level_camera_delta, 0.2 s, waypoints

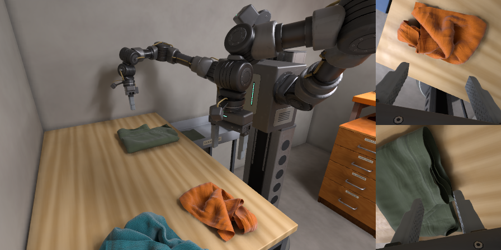R -313 375 1135, 11 97 -22, -36 25 90, 43. L 113 298 528, 0 100 0, -69 0 72, 80. Base. Camera 1320, 0 39 92, 100 0 0

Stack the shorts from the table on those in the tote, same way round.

R509498486503519498500 L500500500 B500500500
